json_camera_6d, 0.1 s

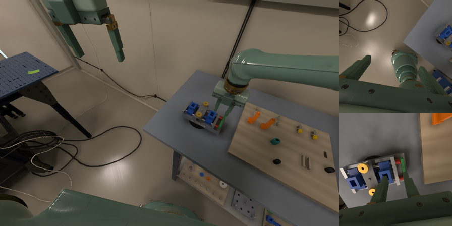R 219 -10 514, 1 61 79, 84 43 -34, 34. L -186 -157 323, 0 62 78, 98 15 -12, 110. Base. Camera 514, 0 -62 -78
{"right": {"position": [0.219, -0.010, 0.514], "rotation": [0.544, -0.664, 0.513, 0.839, 0.426, -0.338], "gripper": 0.034}, "left": {"position": [-0.186, -0.157, 0.323], "rotation": [0.192, -0.770, 0.608, 0.981, 0.150, -0.120], "gripper": 0.110}, "base": [0.000, 0.000, 0.000]}

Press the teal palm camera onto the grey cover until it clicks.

{"right": {"position": [0.268, 0.003, 0.498], "rotation": [0.534, -0.664, 0.524, 0.845, 0.415, -0.336], "gripper": 0.042}, "left": {"position": [-0.186, -0.157, 0.323], "rotation": [0.191, -0.771, 0.608, 0.982, 0.150, -0.119], "gripper": 0.110}, "base": [0.000, 0.000, 0.000]}
